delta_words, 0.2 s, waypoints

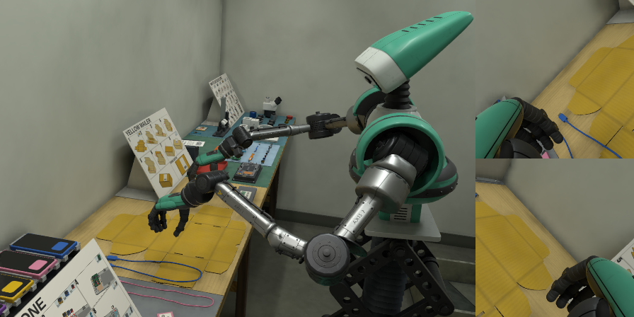R -95 617 1447, -18 98 -2, -98 -18 -10, 28, tips 15 26 124, 21 68 125, 4 69 125, -12 70 122, -27 72 109. L -151 595 1080, -14 99 7, 87 15 -47, 28, tips 15 -25 124, 21 -68 125, 4 -69 125, -12 -70 122, -28 -72 109. Base. Camera 1540, 2 33 94, 100 -6 0

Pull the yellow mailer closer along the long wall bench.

R right 0 open 2t500499500i500501500m500499500r500500500l500500500 L left 17 down 24 away 31 tipaway 1 cw 2 tipleft 2 open 2t500501500i500499500m500500500r500500500l500499500
